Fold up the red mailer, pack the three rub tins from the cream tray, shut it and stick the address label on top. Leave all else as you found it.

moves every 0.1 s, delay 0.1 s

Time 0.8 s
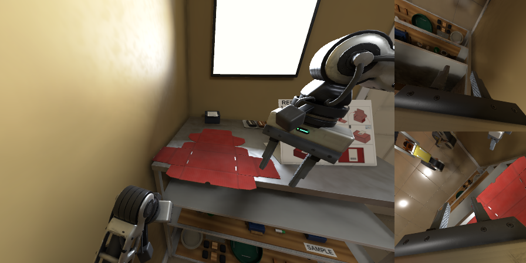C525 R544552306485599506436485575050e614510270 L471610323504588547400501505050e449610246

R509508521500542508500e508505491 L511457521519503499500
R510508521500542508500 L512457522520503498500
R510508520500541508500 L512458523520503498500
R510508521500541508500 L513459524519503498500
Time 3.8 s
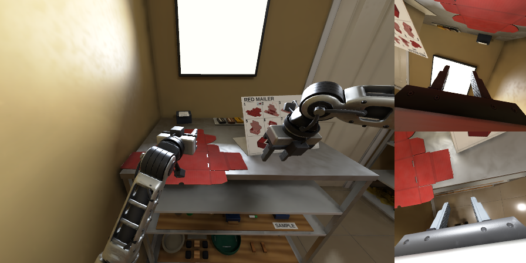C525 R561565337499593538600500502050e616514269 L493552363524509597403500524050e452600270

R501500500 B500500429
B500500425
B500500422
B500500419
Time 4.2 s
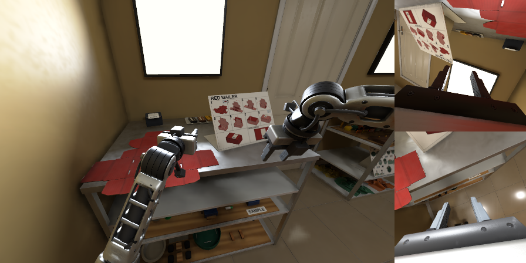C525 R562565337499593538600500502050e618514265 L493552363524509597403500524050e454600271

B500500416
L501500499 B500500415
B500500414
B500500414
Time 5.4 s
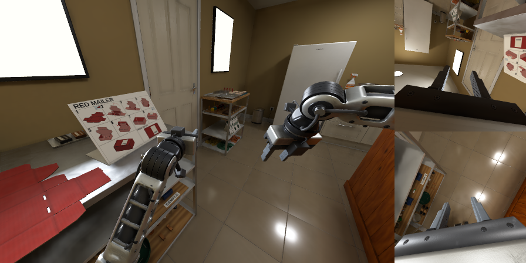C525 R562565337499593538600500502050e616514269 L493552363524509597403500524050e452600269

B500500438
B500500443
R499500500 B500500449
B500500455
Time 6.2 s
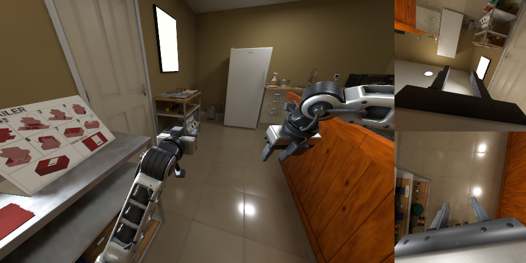C525 R561565337499593538600500502050e616514269 L493552363524509597403500524050e452600270

L499500500 B500500488
B501500495
B508500499
B520500501
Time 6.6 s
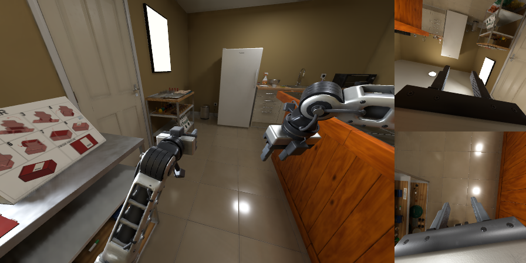C525 R561565337499593538600500502050e616514269 L493552363524509597403500524050e452600270

B533500500
B545500500
B554500500
B561500500
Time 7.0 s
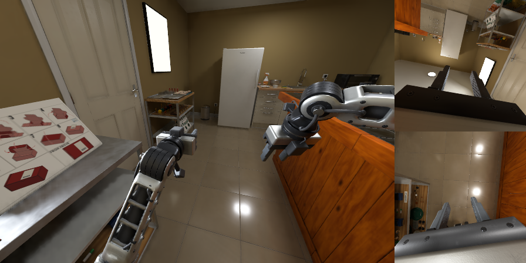C525 R561565338499592538600500502050e616514273 L493552363524509597403500524050e452600273

B564500500
B564500500
B561500500
B555500500
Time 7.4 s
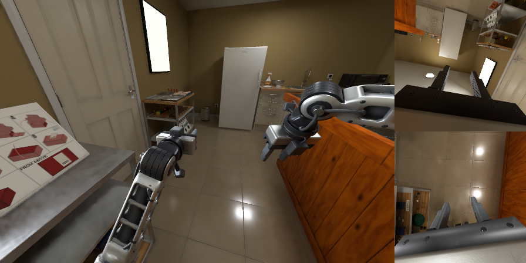C525 R561565337499593538600500502050e616514269 L493552363524509597403500524050e452600269

B546500500
B536500500
R500499499500500500500 B523500499
B510500500
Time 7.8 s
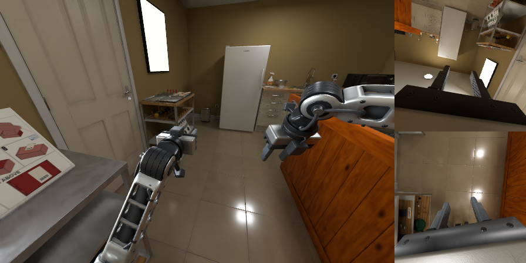C526 R561565337499593538600500502050e616514270 L493552363524509597403500524050e452600270

R500499498 B501500503
B499500509
B499500517
L499501501 B500500524
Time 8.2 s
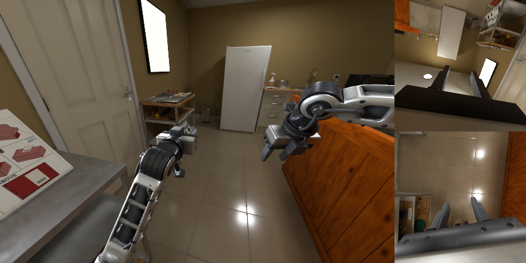C525 R561565337499593538600500502050e616514270 L493552363524509597403500524050e452600270

R499500500 B501500531
L499500500 B501500538
R499500501 L499501500500499500500 B501500545
L499500500 B500500551
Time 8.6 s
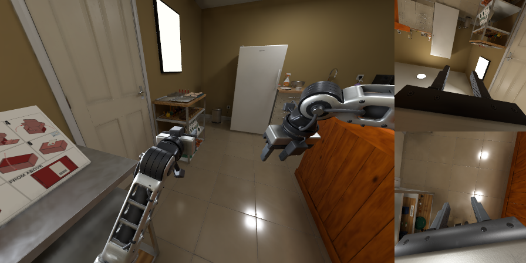C525 R561565337499593538600500502050e616514269 L492552363524509597403500524050e452600269

R499500500 B500500557
L499500500 B500500562
B500500567
B500500571
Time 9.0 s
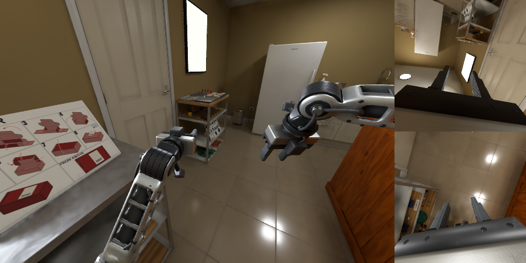C525 R561565338499593538600500502050e616514270 L492552363523509597403500523050e452600269

B500500575
B500500578
B500500581
R499500500 B500500584
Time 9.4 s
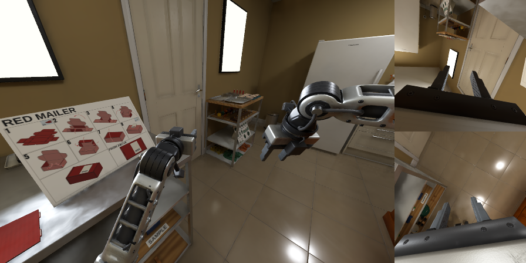C525 R561565338499593538600500502050e616514270 L492552363523509597403500523050e452600269

B500500585
B500500586
B500500586
B500500586
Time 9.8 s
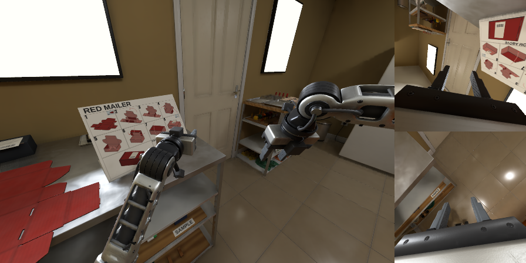C525 R560565338499593537600500502050e616514270 L492552363523509597403500524050e452600269

B500500584
B500500582
B500500580
B500500578
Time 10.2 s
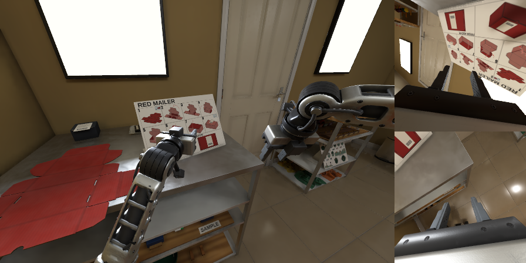C525 R561565338499593537600500502050e616514270 L492552363523509597403500524050e452600269

B500500574
B500500570
R501500500 B500500565
B500500560
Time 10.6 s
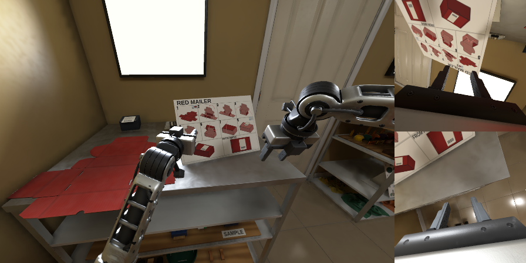C525 R561565338499593537600500502050e616514270 L492552363523509597403500524050e452600269

B500500554
B500500549
B500500542
L501500500 B500500536
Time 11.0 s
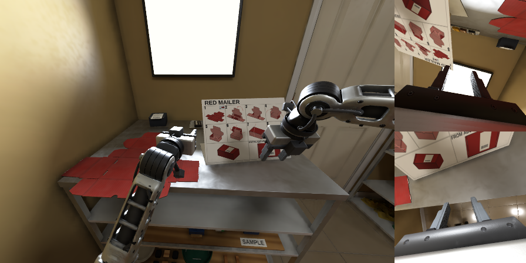C525 R561565338499593538600500502050e616514270 L492552363523509597403500524050e452600269

R501500499 B500500529
B500500522
B500500514
R501499500 L501500500 B500500507
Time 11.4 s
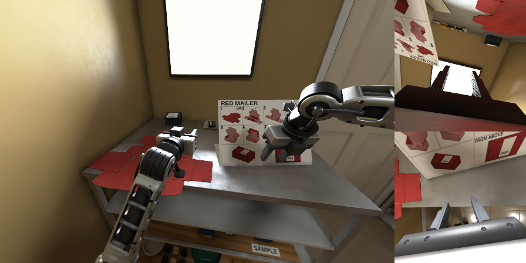C525 R561565337499593538600500502050e616514270 L492552363523509597403500523050e452600269

hold
hold
hold
hold
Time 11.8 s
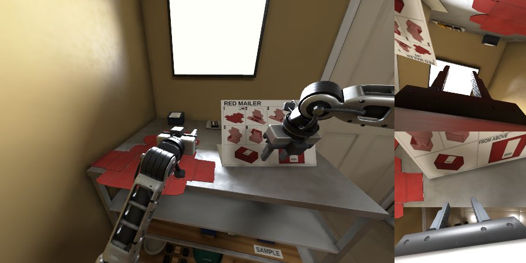C525 R561565337499593538600500502050e616514269 L492552363523509597403500523050e452600269

hold
L501497501502500501500
L504491502505500503500
L508484504509501506500e494495509
L512476505513502509500e490492513
L515470506518502512500e488489517
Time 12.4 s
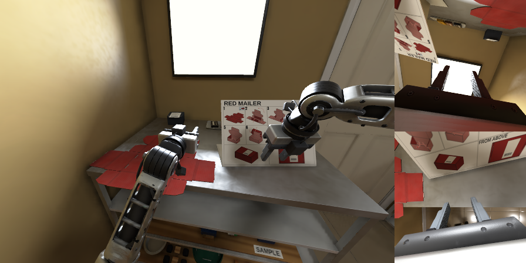C525 R561565337499593538600500502050e616514269 L494548364524503597403494524050e451599271

L521464504522503515500e486486519
L527461502526504518500e484482522
L532460498529506522500e482478523
L537464493531507525500e479475524
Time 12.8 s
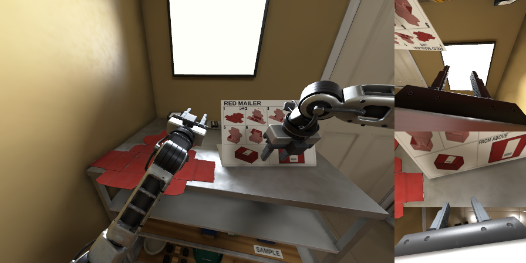C525 R561565337499593538600500502050e616514269 L503534366529479593408466521050e446593279

L541471489533508529500e477471525
L543482487534509533500e476467524
L541495487534510536500e474463522
L536511489533511540500e473460520
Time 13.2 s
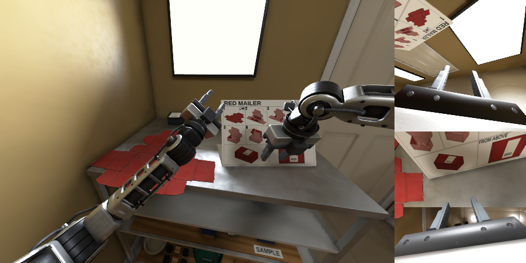C525 R561565337499593538600500502050e616514269 L520521362553456572433425504050e437581289

L526528495530511544500
L511543504527509547500
L492554514523507549500e473455509
L471560524519505550500e475458504
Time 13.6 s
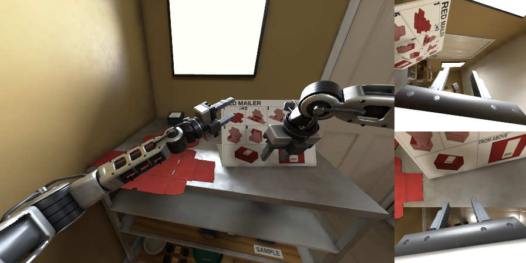C525 R561565337499593538600500502050e616514269 L531531360586475544487405470050e425563297

L448561532513502550500
L427554536509499549500
L409545536505496547500
L397534533501493544500
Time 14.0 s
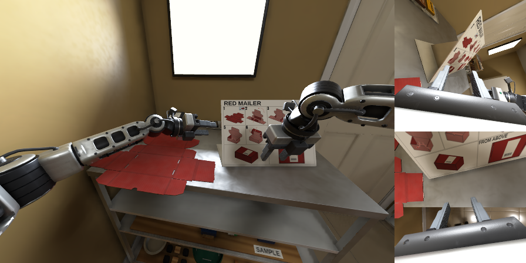C525 R561565337499593538600500502050e616514269 L511556372586531541549428450050e415545297

L390523526497490540500
L390512518495488535500
L396503509495487529500
L406498502494488525500
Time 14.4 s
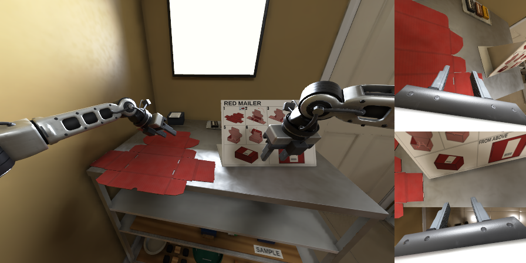C525 R561565337499593538600500502050e616514269 L465567384549573549586469461050e406531293

L420495497494489520500
L437494494495490515500
L454495494496492511500
L471496495497495507500
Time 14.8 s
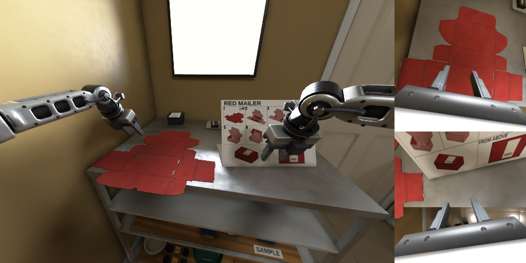C525 R561565337499593538600500502050e616514269 L430565383516586548597494478050e401524288

L488498498
hold
L502500500500500500500
hold
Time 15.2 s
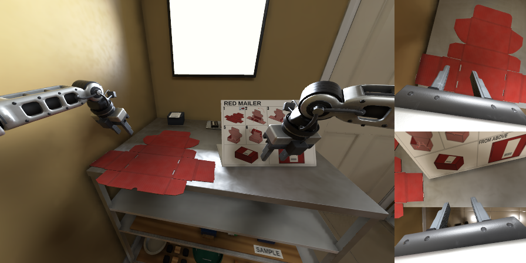C525 R561565337499593538600500502050e616514269 L422564382509588546598500482050e400523287

L500500500
R485500507501501500500
R463499517502503500500
R446499524502504500500
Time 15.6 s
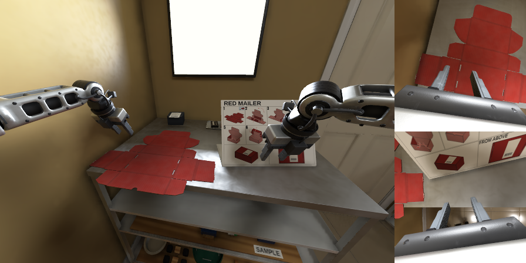C525 R559565339499592538600500502050e614513271 L422563382508588546598500482050e400523287

R442499526502504500500e450483540
R443499526502505500500
R443499525503505500500
R442499525503504500500
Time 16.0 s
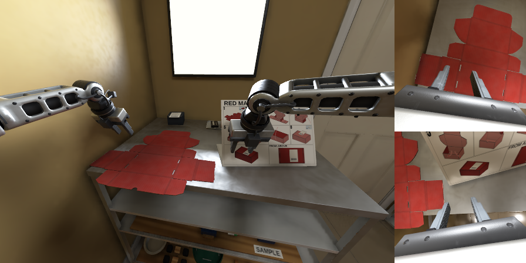C525 R533564350503591541600500494050e589506291 L422563382508588546598500482050e400523287

R443499526503504500500
R443498526503505500500
R443498526503505500500
R444499525503504500500
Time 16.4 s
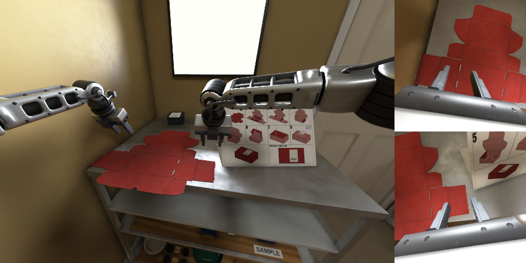C525 R511564360506590543599500488050e570507299 L422563382508588546598500482050e400523287

R447499525503504500500
R458499520502503500500
R479499510
R496499504
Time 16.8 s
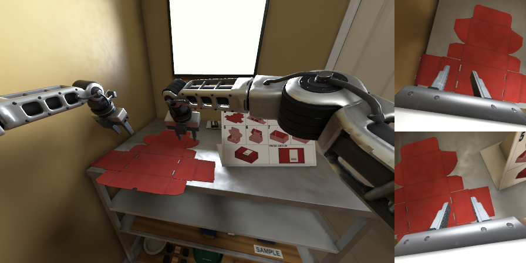C525 R488564370508589545598500482050e541514301 L422564382508588546598500482050e400523287

hold
R501499501501500500500
R500500500
hold
